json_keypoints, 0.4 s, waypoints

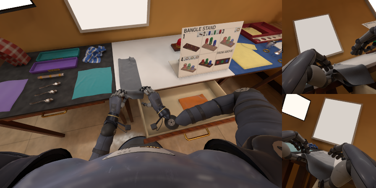R 413 -27 799, 58 60 -56, 64 10 76, 77, tips 15 1 124, 21 93 125, 4 93 125, -12 94 122, -28 93 108. L 430 76 801, 80 -38 -46, -52 -8 -85, 13, tips 15 -33 124, 21 -60 125, 4 -62 125, -13 -60 122, -28 -62 109. Base. Head -3 58. Camera 119 -4 1302, 53 -3 -85, -5 -100 0
{"right": {"points": [343.6, -99.1, 866.5, 381.7, -32.2, 762.5, 443.6, -22.6, 836.5], "thumb": [15.0, 0.8, 124.3], "index": [21.3, 92.9, 125.4], "middle": [4.0, 92.7, 125.4], "ring": [-12.5, 93.5, 121.6], "little": [-27.5, 92.9, 107.9]}, "left": {"points": [333.5, 120.9, 856.1, 421.4, 74.2, 787.0, 438.7, 76.8, 815.3], "thumb": [15.3, -32.6, 124.5], "index": [20.8, -60.0, 125.5], "middle": [4.4, -61.9, 125.0], "ring": [-12.5, -59.9, 121.9], "little": [-27.9, -61.8, 109.4]}, "base": [0.0, 0.0, 0.000], "head": [-0.054, 1.012]}

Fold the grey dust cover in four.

{"right": {"points": [343.5, -99.1, 866.6, 381.7, -32.2, 762.7, 443.4, -22.6, 836.3], "thumb": [15.0, 0.9, 124.3], "index": [21.3, 93.1, 125.4], "middle": [4.1, 92.0, 125.2], "ring": [-12.5, 93.7, 121.6], "little": [-27.8, 94.5, 107.2]}, "left": {"points": [330.7, 120.2, 854.3, 422.0, 74.0, 790.9, 432.4, 75.6, 807.9], "thumb": [15.4, -40.4, 124.5], "index": [20.8, -50.9, 125.6], "middle": [4.4, -55.4, 125.0], "ring": [-12.6, -50.1, 121.9], "little": [-27.1, -51.9, 109.4]}, "base": [-0.1, 0.0, 0.000]}
